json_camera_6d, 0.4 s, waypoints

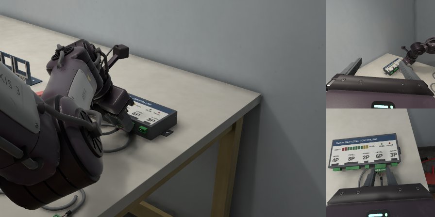R -91 30 911, 30 55 78, 80 31 -52, 30. L -406 -225 824, 92 -7 38, 31 73 -61, 110. Camera 480, 4 -89 -45
{"right": {"position": [-0.091, 0.030, 0.911], "rotation": [0.522, -0.779, 0.347, 0.800, 0.306, -0.516], "gripper": 0.030}, "left": {"position": [-0.406, -0.225, 0.824], "rotation": [0.231, -0.683, -0.693, 0.308, 0.727, -0.614], "gripper": 0.110}}

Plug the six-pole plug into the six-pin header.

{"right": {"position": [-0.083, 0.029, 0.925], "rotation": [0.513, -0.794, 0.325, 0.800, 0.305, -0.517], "gripper": 0.000}, "left": {"position": [-0.406, -0.224, 0.824], "rotation": [0.232, -0.683, -0.692, 0.308, 0.727, -0.614], "gripper": 0.110}}
